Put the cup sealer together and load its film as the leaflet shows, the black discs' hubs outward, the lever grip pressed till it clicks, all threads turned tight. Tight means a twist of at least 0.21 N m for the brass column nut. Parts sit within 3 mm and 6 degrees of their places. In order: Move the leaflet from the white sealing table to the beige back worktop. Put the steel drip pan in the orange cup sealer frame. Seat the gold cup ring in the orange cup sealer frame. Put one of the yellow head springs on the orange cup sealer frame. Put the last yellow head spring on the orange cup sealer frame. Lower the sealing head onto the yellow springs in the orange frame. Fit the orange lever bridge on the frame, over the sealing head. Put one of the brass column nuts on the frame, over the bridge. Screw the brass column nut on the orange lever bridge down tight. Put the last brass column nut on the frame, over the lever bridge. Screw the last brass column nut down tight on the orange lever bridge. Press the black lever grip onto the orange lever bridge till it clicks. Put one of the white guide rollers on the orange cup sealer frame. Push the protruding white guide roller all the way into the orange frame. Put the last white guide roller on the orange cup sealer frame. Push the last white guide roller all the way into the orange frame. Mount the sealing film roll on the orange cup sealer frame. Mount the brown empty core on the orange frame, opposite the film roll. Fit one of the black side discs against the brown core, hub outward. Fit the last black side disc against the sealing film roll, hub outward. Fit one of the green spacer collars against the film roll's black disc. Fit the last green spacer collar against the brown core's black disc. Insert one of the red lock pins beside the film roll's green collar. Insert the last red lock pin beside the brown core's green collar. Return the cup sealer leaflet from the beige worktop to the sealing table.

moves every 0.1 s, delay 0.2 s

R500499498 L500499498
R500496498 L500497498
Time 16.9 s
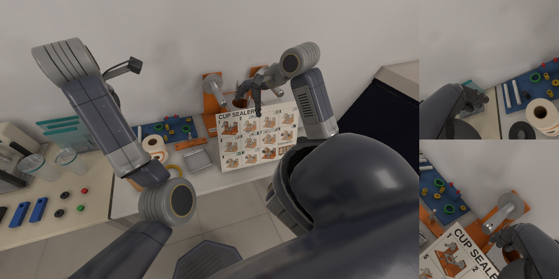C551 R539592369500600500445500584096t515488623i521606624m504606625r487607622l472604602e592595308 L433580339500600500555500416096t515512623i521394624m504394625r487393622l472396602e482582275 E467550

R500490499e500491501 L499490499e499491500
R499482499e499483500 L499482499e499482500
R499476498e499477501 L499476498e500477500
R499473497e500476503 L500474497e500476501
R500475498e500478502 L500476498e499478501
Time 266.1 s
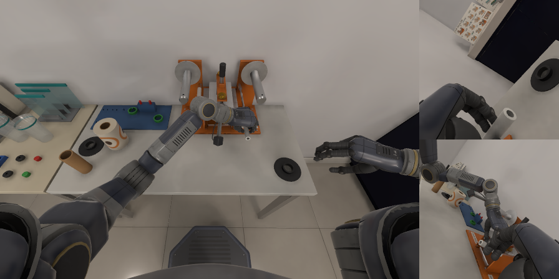C555 R588600301459588523423453543049t515515625i524579626m506579625r490540566l479539559e598617235 L541622353529591529405530500013t515468624i523439626m506440626r490457556l478458551e448610294 E500554

Lt501487496
Lt501488497i499507498m500505498
L499499500501500500500
L499500501506499500500
L498499502511497500500
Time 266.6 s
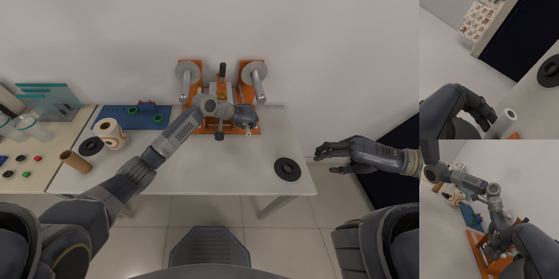C555 R588600301459588523423453543049t515515625i524579626m506579625r490540566l479539559e598617235 L542622355530591529405531500014t515469625i523439626m506440626r490457556l478458551e448609295 E500554

L498498503510497500500
L498498504507498499500
L499499506504500500500
L499499508502500500500
L499499512
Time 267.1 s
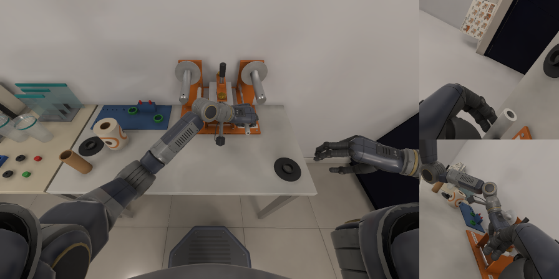C555 R588600301459588523423453543049t515515625i524579626m506579625r490540566l479539559e598617235 L541622358528586543405531501014t515469625i523439626m506440626r490457556l478458551e447611292 E500554

L499500514
L499499515
L499498515
L499499513
L499499510
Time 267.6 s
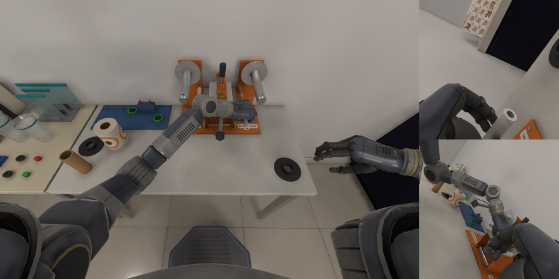C555 R588600301459588523423453543049t515515625i524579626m506579625r490540566l479539559e598617235 L541622366528585544405531501014t515469625i523439626m506440626r490457556l478458551e449608296 E500554

L499499505
hold
hold
hold
hold
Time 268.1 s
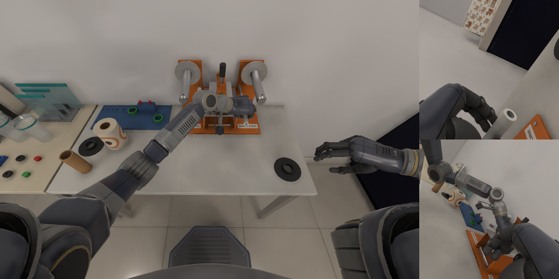C555 R588600301459588523423453543049t515515625i524579626m506579625r490540566l479539559e598617235 L541622370528585544405531501014t515469625i523439626m506440626r490457556l478458551e450606297 E500554

Lt500494498i500504499m500503499
Lt501500500i500501500m500501500
Lt500501500i500498500m500498500
Lt500502500i499497500m500497500
Lt500503500i500496500m500496500
Lt500506500i500493500m500493500r500501502l500501501
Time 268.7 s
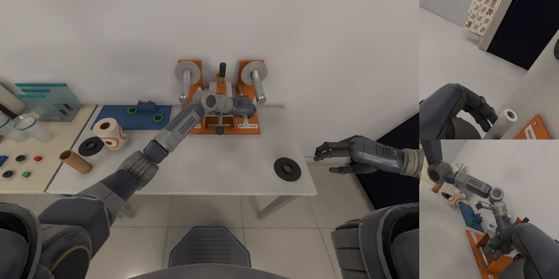C555 R588600301459588523423453543049t515515625i524579626m506579625r490540566l479539559e598617235 L541622370528585544405531501017t515471625i524438626m506439626r490457556l478458551e450606297 E500554

Lt500504500i500495500r500502505l500501504
Lt500501499i500497499r500501504l500501503
Li500500499r500502506l501501505
Lr500501505l500500503
L499496497502500501500m500500499r500501505l500500503
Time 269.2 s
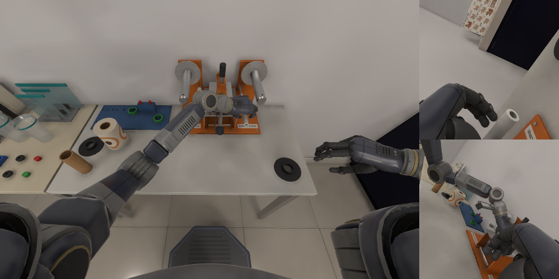C555 R588600301459588523423453543049t515515625i524579626m506579625r490540566l479539559e598617235 L541622370528585544405531501028t515475624i523431625m506431626r490458560l478460554e450606297 E500554

L500491494505499502500r500500502e495498501
L500491488508498504500r500500501e493503497
L499495482513498506500l501500501
L500500477515498507500
L501502475516497506500
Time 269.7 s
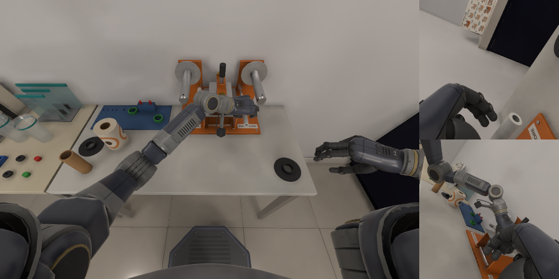C555 R588600301459588523423453543049t515515625i524579626m506579625r490540566l479539559e598617235 L541619366523582552403526502028t515475624i523432625m506431625r490460566l478460558e447608295 E500554

L501503476516497506500l500501501
L500503478515497506500
L500502484511498505500
hold
L499500498
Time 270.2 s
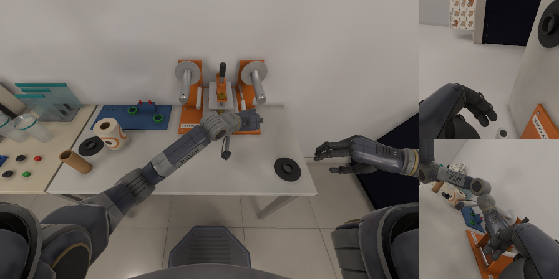C555 R588599301459588523423453543049t515515625i524579626m506579625r490540566l479539559e598617235 L542620355511566575401514503028t515475624i523432625m506431625r490460566l478461560e447617285 E500554

hold
hold
hold
hold
L498498499
hold
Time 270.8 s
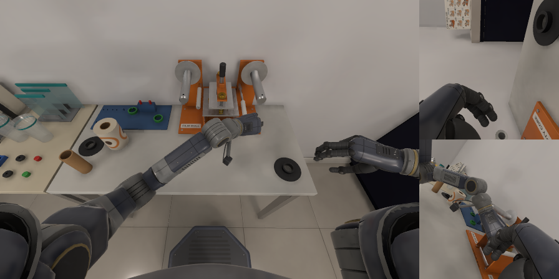C555 R588599301459588523423453543049t515515625i524579626m506579625r490540566l479539559e598617235 L542620355510564576401512503028t515475624i523432625m506431625r490460566l478461560e447617285 E500554

hold
hold
L500503498506499502500t500493500i500507500m500508500
L500507495512498505500t500499500i501500500m500501500
L500509493515497506500t501494499i500502499m500503499r500500499l501500499
L500508494516497506500t500497500i500504500m500505500r500500501l501500500
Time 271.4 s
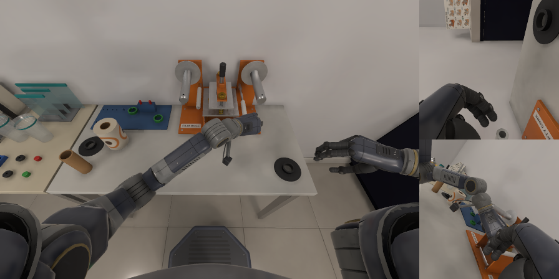C555 R588599301459588523423453543049t515515625i524579626m506579625r490540566l479539559e598617235 L541621354508560580400510503021t515471624i524435625m506435625r490460566l478461560e448619282 E500554

L500506499512498505500t500498501i500503501m500504501
L500503505507499503500t500499501i500503501m500504501r500500501
L499501509t500497500i500504500m500503500
L499499511t500496499m500503499r500500499
L499499516t500492497i499505498m500504498r500500497l500500498
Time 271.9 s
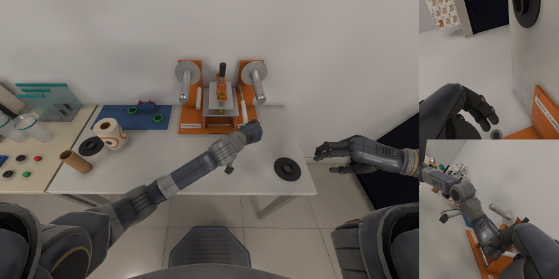C555 R588599302459588523423453543049t515515625i524579626m506579625r490540566l479539559e598617235 L541624355500542591400500500014t515468625i524438626m506440626r490460567l479461560e449622278 E500554

L499499520t500499500i500501500m500501500r500500499l499500500
L499499525t500496499i500502499m500503499r500500499l500500499
L499499529t500495499i500503499m500504498r500499498l500499498
L498499529r500500497
L498499527t500494498m500505498r500500497l501499497
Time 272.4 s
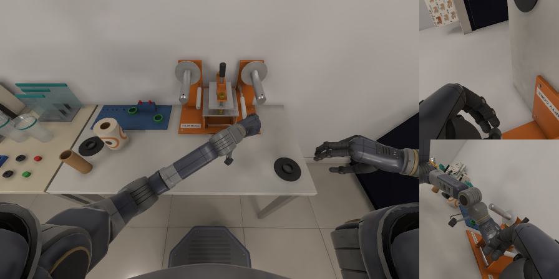C555 R588599302459588523423453543049t515515625i524579626m506579625r490540566l479539559e598617235 L542623366500542591400500500005t516463623i524443624m506442625r490460565l478461559e450617286 E500554

L498499523t500494498i499501500r500500497
L498499518t501493498i499502500m499507498r500500497l500499498
L499500513t501494498i500501500r500500497l500500498
L499500510t500495498m499506497l500500498
L498500505t500498499i500498500r500499498l500499498
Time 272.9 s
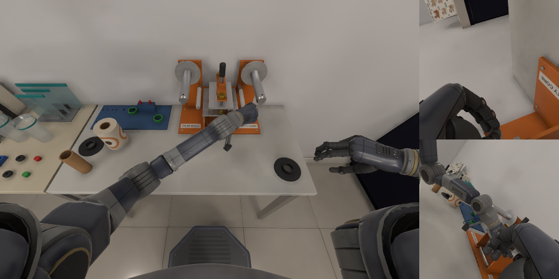C555 R588600301459588523423453543049t515515625i524579626m506579625r490540566l479539559e598617235 L541623379500542591400500500002t516461623i523447624m506440626r490459560l479459554e451611293 E500554

L498500501t500502501i500497501m500503499
Lt500501501r499499500
Lt500497499i500501500m500505498
Li500501500m500504499r500499500
L498500495t500499500m500501500r501500500
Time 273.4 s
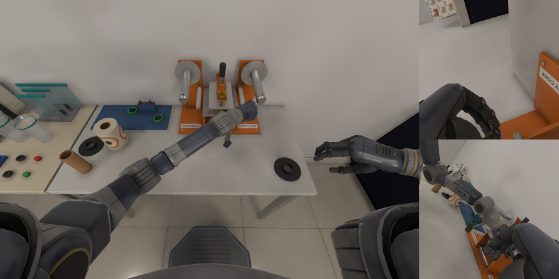C555 R588599301459588523423453543049t515515625i524579626m506579625r490540566l479539559e598617235 L541623381500542591400500500005t516463624i523444625m506441626r490459558l478458552e451610294 E500554

L498500489t500501500i500499500m500499500
L499500480t500504500i500497500m500498499
L500498472t500508500i500492500m500494499r500501501l500501501
L500498470t500510501i500489501m500492500r499501504
L499499473t500509501i501491501l501502503
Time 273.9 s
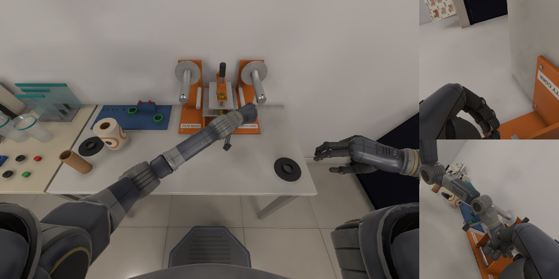C555 R588599301459588523423453543049t515515625i524579626m506579625r490540566l479539559e598617235 L541623375500543590400500500008t515464623i523443624m506439625r491459558l478458552e450614289 E500554

L499499484l501502504
Lr500500502l501502503
Li500499500r500500502l500501503
Lr500500502
Li500499500r500500502l500500502
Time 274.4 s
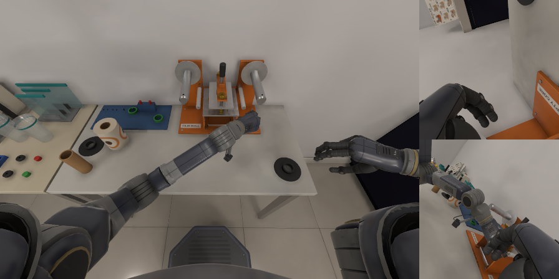C555 R588599301459588523423453543049t515515625i524579626m506579625r490540566l479539559e598617235 L541623367500542591400500500027t515474624i524433625m506432626r490460563l479462557e450617285 E500554

Lt499508502i500490501m501496500r500500502
Lt498527501i500469497m500479499r500501512l500500506
Lt499545493i499451488m499460494r497479541l499492530
Lt501550482i497456484m498449485r496435546l494459545
Lt500535482r495412522l489422523
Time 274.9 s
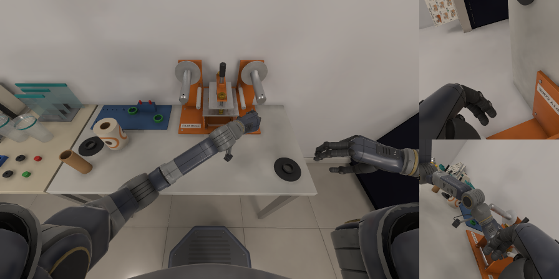C555 R588599301459588523423453543049t515515625i524579626m506579625r490540566l479539559e598617235 L541623367500542591400500500063t514492626i524410625m506418625r490461574l479462563e450617285 E500554

Li498486491m499483491r500433497l489425493
Lt500506493m499491494l496460482
Lr502492495l502489490
L497499498t501496504i500504504m500503504r501505504l504503503
L490496492498498497500t500488510i500512510m500511510r500512509
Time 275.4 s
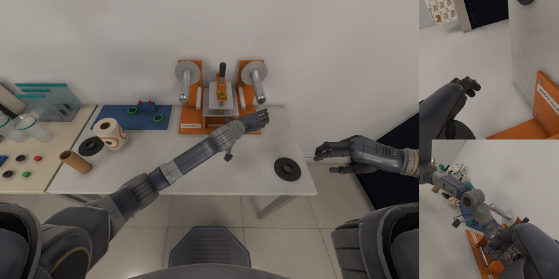C555 R588599301459588523423453543049t515515625i524579626m506579625r490540566l479539559e598617235 L541623367500542591400500500096t514536606i521371607m504371609r487371606l468379589e450617285 E500554

L481492486495495494500i500512509m500512509l502503503
L472488481493493490500t500492506i500507505m500506504r500505504l501504503
L466486477491492488500t501501501i500501501m500501500r500502501
L463486477490491488500t500501499i500502501m500501500
L461488480490490488500i500501501m500501501
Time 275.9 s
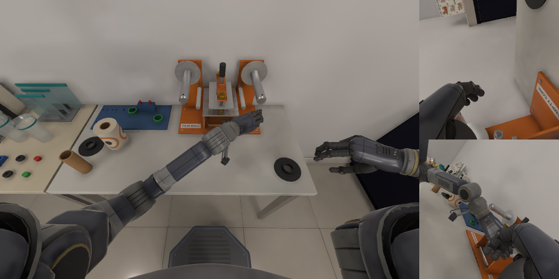C555 R588599301459588523423453543049t515515625i524579626m506579625r490540566l479539559e598617235 L532619360499550587401512492096t515524617i521382617m504382618r487381614l472385594e445623274 E500554

L460490484490490488500t500498501
L459491487490491487500t500498501i500502501m500501501
L457493490490491487500t500499501i501500500
L456494492490491488500
L455496495489491488500i500499499
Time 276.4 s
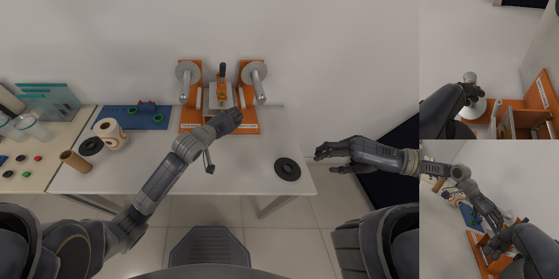C555 R588599302459588523423453543049t515515625i524579626m506579625r490540566l479539559e598617235 L511614350499565576409532472096t515523617i521384618m504383619r487383615l472386594e444629256 E500554

L453498498489491488500
L452499500490491487500
L452499501490491487500
L453499501490491488500
L453499501490491488500
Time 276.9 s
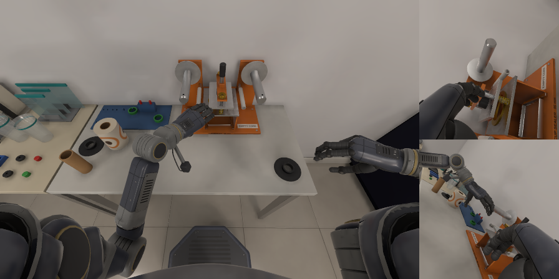C555 R588599302459588523423453543049t515515625i524579626m506579625r490540566l479539559e599617235 L486613348505578562426544450096t515524617i521383617m504383619r487383615l472386594e445630246 E500554

L452499501490491488500
L452499501490491488500
L452499501490491487500
L452499501490491487500e484497510
L452500501490491488500
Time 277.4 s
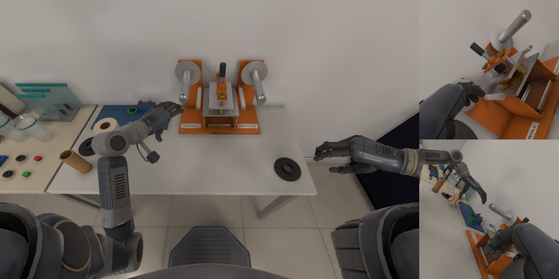C555 R588599302459588523423453543049t515515625i524579626m506579625r490540566l479539559e599617235 L460613348516586548447549430096t515524617i521383617m504383619r487383615l472386594e443630249 E500554

L451500500490491488500
L452499500490491488500
L452499501490491488500
L452500501490491487500
L452500500490491487500
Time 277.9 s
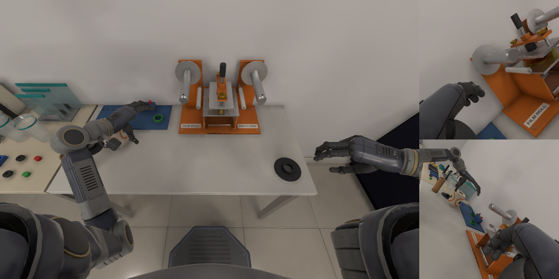C555 R588599302459588523423453543049t515515625i524579626m506579625r490540566l479539559e599617235 L435613348530589535472544415096t515524617i521383617m504383619r487383615l472386594e433627255 E500554

L453500500490491488500
L453500501490491488500
L454500504490491488500
L454500507490491488500
L455500511490491488500
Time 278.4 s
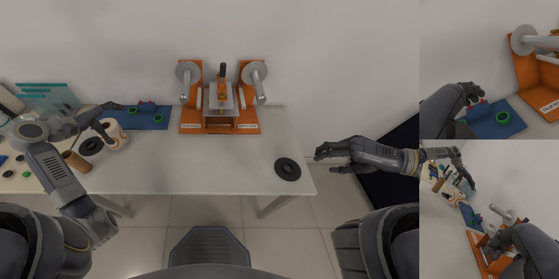C555 R588599302459588523423453543049t515515625i524579626m506579625r490540566l479539559e599617235 L409613349547585525497530405096t515524617i521383617m504383619r487383615l472386594e420621263 E500554

L456500514491491488500e472476515
L457500517491491488500
L460503519491491489500
L473515518492492491500
L487527516493493493500
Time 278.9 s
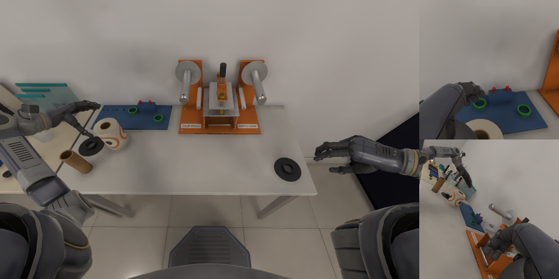C555 R588600302459588523423453543049t515515625i524579626m506579625r490540566l479539559e599617235 L385613356563575519518510402096t515524617i521383617m504383619r487383615l472386594e405607272 E500554

L500529510
L508523505
L507513501
L503503499500500500500
hold
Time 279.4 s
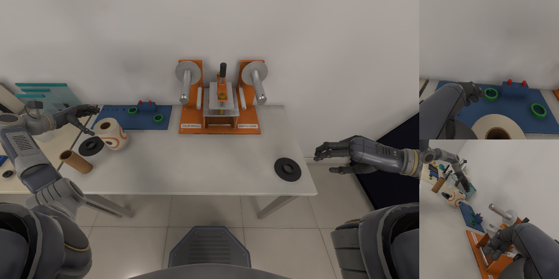C555 R588600301459588523423453543049t515515625i524579626m506579625r490540566l479539559e599617235 L382626362568571518526500403096t515524617i521383617m504383619r487382615l472386594e406606274 E500554

hold
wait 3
L501500500
hold
hold
hold
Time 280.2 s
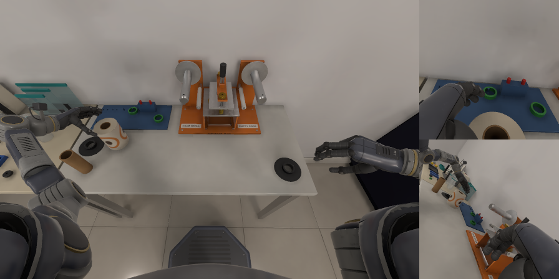C555 R588600301459588523423453543049t515515625i524579626m506579625r490540566l479539559e599617235 L382626363568571518526500403096t515524617i521383617m504383619r487382615l472386594e406606275 E500554

L504509499
L507519500
L508523501
L508522501
L507518500
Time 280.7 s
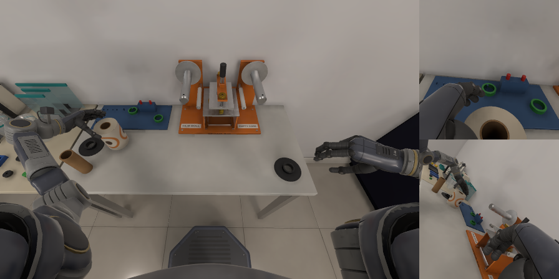C555 R588600301459588523423453543049t515515625i524579626m506579625r490540566l479539559e599617235 L384633363568571518526500403096t515524617i521383617m504383619r487382615l472386594e408608274 E500554

L505512500
L502506499
hold
L500499499
hold
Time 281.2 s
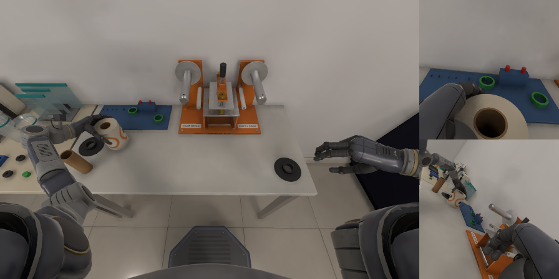C555 R588600301459588523423453543049t515515625i524579626m506579625r490540566l479539559e599617235 L387639363568571518526500403096t515524617i521383617m504383619r487382615l472386594e410610274 E500554

Lt500497502i500503503m500504503r500502502l500502502
Lt500495503i500504503m500505503r500503503
Li500506503m500505503r500504503l500504504
Lt500497501i500507504m500506503r500505503l500506505
Lt501503498m500505503r500505503
Li500500499m500505502r500505503l500505504
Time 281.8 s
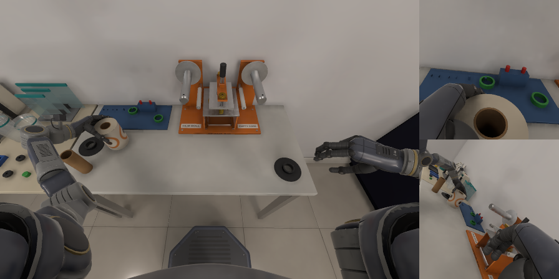C555 R588600301459588523423453543049t515515625i524579626m506579625r490540566l479539559e599617235 L387639363568571518526500403096t514519619i521388621m504389623r487387618l472390598e410610274 E500554

Li500500499m500505501r500505502l500506504
Lm500505501r500505501
Lm500506500r500505501l500504502
Lm500505500r500506501l500504502
Lm500505500r500506500l500502501
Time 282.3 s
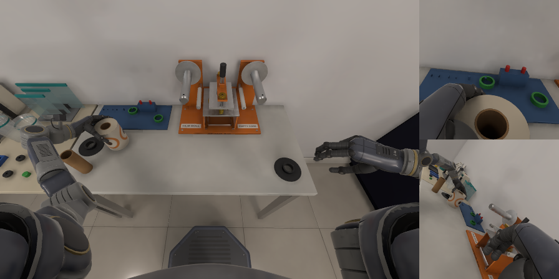C555 R588600301459588523423453543049t515515625i524579626m506579625r490540566l479539559e599617235 L387639363568571518526500403096t516523617i521388621m504397625r487394621l472398604e410610274 E500554

Lt499492503i500504501m500502500r500501500l500498499
Lt500476507i500513504m500506501l500498499
Lt501461507i499520505m500512501
Lt502463504i499520504m500516500
Lt502465502i499522505m500524498r500502500l500502501
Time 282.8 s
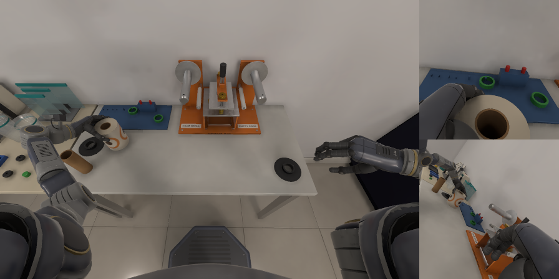C555 R588599301459588523423453543049t515515625i524579626m506579625r490540566l479539559e599617235 L387639363568571518526500403096t514509622i521396623m504399626r487398622l472399604e410610274 E500554

Lt502463502i500524506m500525498r500507500l500505502
hold
Li500527506r500504500
L501498499i499528506r500505501
L501489499i499529506m500522498
L501476498500500501500
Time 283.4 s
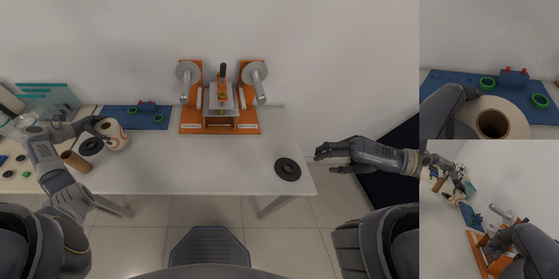C555 R588600301459588523423453543049t515515625i524579626m506579625r490540566l479539559e599617235 L386639364569570519526501403096t515510622i522389622m504401626r487403622l472404606e410610274 E500554

L500460495503501502500
L499450490507502503500e495499494
L499450484511503504500t503461502i499533508r501503500
L501456479514505505500
L502460478516505506500t502461502
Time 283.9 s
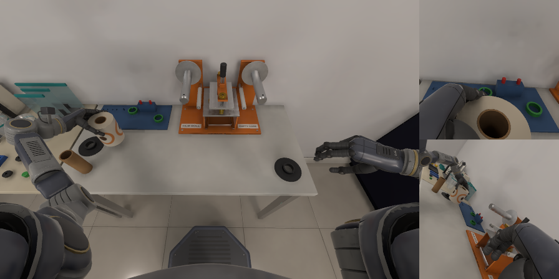C555 R588599301459588523423453543049t515515625i524579626m506579625r490540566l479539559e599617234 L387622361566571522524508403096t515511623i521387621m503401626r486403622l472404606e409611271 E500554

L504462479517505506500i499534506r501504500
L511469481517506505500t501462502i499530506r501504500
L521479483517506504500
L532489486517505504500
L540495489517505505500t500463502i499531506r501504501
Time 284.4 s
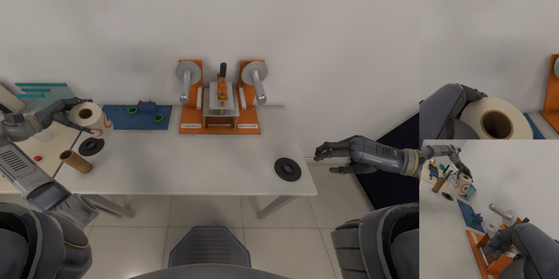C555 R588599301459588523423453543049t515515625i524579626m506579625r490540566l479539559e599617235 L390604351561569538512539409096t516511623i521391623m503402626r487405622l472404606e415616265 E500554

L543498490517506505500
L543499489517506504500
L543499489517505504500t498464502r500503500
L542499489517505504500
L542499490518506504500
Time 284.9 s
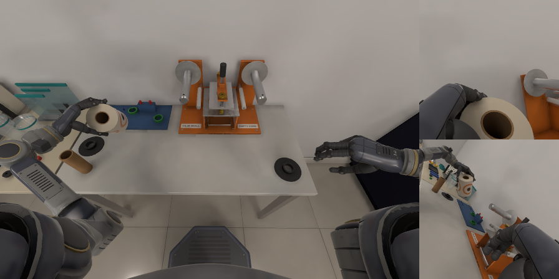C555 R588599301459588523423453543049t515515625i524579626m506579625r490540566l479539559e599617235 L412603346560560553499566425096t517511623i520392623m503403626r487406622l472404606e433627256 E500554

L542499490518506504500
L542499490518505504500t496463502m502519498r501503500
L542499489518505504500
L542499489518506503500
L542499490518506503500t495463502i500530506r500501500
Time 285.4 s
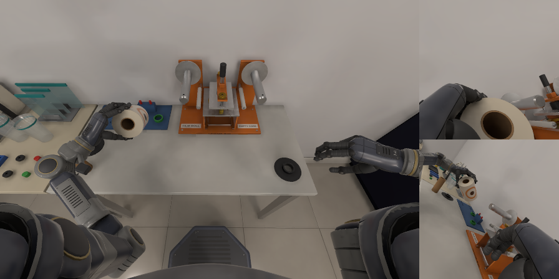C555 R588599301459588523423453543049t515515625i524579626m506579625r490540566l479539559e599617235 L435603342561546565487586451096t517512623i520392623m503404626r487406622l472404606e448630245 E500554

L542500490518505503500
L542500490518505503500
L541499490518506503500
L541499490518506503500
L541500492518505503500
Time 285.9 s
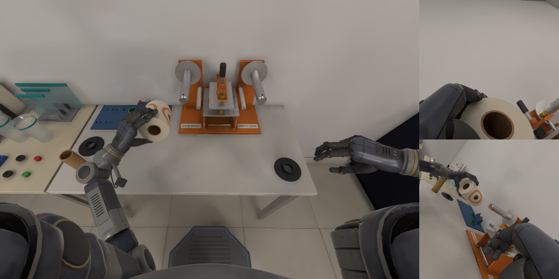C555 R588600301459588523423453543049t515515625i524579626m506579625r490540566l479539559e599617235 L459603338565528570478596483096t517512623i521393623m504404626r487406622l472404606e455630235 E500554

L538500496518505503500
L526499506513504502500
L512498515506502501500
L502498511
L499498503502500500500
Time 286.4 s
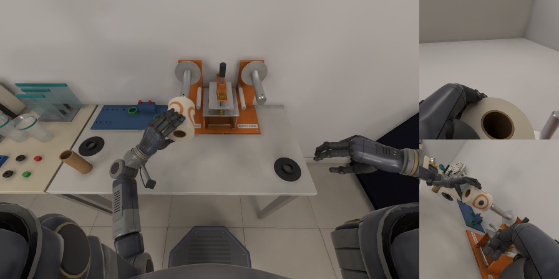C555 R588600302459588523423453543049t515515625i524579626m506579625r490540566l479539559e598617235 L478603338570512570473596511096t517512623i521393624m504404626r487406622l472404606e453630237 E500554

Lt493463501i500530505m501519498r501501501
hold
Lr501503501
Lr500502500
L498498498
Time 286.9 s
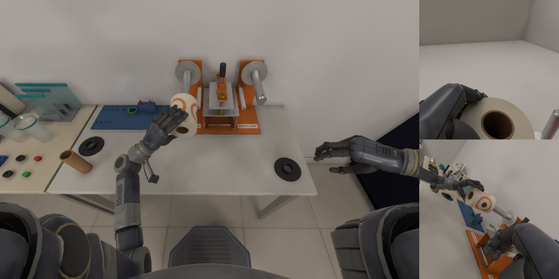C555 R588600301459588523423453543049t515515625i524579626m506579625r490540566l479539559e599617235 L478603340570512570473595512096t517512623i521392623m504404626r488406623l472404606e452630238 E500554

L498498498502500500500
L498498498
hold
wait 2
L497495504498502500500
L495493509494503500500
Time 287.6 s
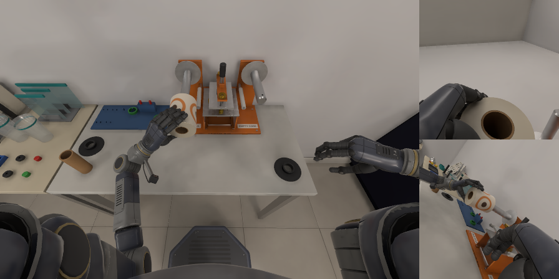C555 R588600301459588523423453543049t515515625i524579626m506579625r490540566l479539559e599617235 L478603340570511570472595512096t517512623i521392623m504404626r488406622l472404606e452630238 E500554

L495493510495503500500
L497496509498502500500
L498497510
L499497513
L499497522e486498519
